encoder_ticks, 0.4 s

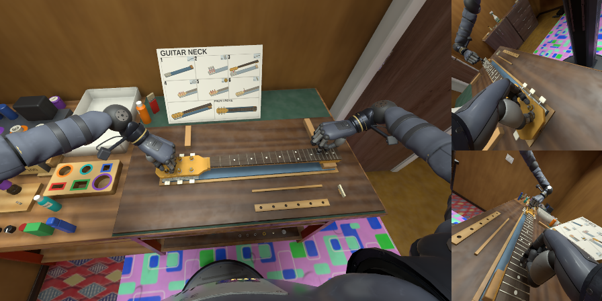R joints 43 61 -54 59 132 -87 -101, 468 -396 931, -7 34 -94, 9 94 33, 0, tips 21 44 80, 19 40 121, 6 43 75, -10 40 66, -22 39 60. L joints 74 39 -96 83 118 -65 -85, 483 137 923, -1 1 -100, 45 89 1, 9, tips 15 -30 124, 15 -63 125, 6 -44 68, -10 -41 61, -22 -40 56. Torso joints 790. Base. Head -9 54. Camera 121 -10 1493, 58 -9 -81, -16 -99 0
2536,2743,1431,2718,3544,1064,894,0,21,44,80,19,40,121,6,43,75,-10,40,66,-22,39,60,2887,2495,956,2992,3387,1307,1082,9,15,-30,124,15,-63,125,6,-44,68,-10,-41,61,-22,-40,56,790,0,0,2048,1946,2663

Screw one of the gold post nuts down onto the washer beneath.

2537,2738,1430,2710,3542,1062,891,0,21,44,80,18,40,121,6,43,75,-10,40,66,-23,38,61,2921,2605,874,3182,3189,1624,1605,9,15,-30,124,15,-63,125,6,-43,69,-10,-41,61,-21,-40,56,789,0,0,2048,1946,2663
